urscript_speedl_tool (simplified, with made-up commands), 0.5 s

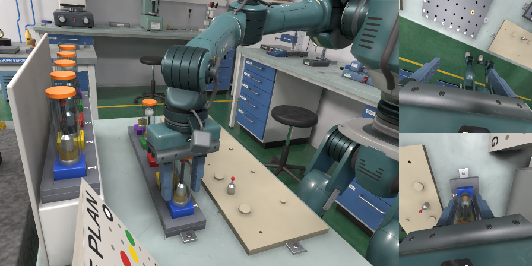R -8 295 402, 1 100 0, -87 0 -50, 46. L 337 54 262, 0 100 0, -51 0 86, 110. Base. Camera 1213, 4 42 91, 100 -8 0

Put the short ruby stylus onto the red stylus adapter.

right: speedl(in_tool([-0.001, 0.000, -0.094, 0.00, 0.00, 0.00]), a=5)
right: rq_move(149)
left: speedl(in_tool([0.000, 0.000, 0.000, 0.00, 0.00, 0.00]), a=5)
left: rq_move(0)
set_base([0.000, 0.000, 0.000])
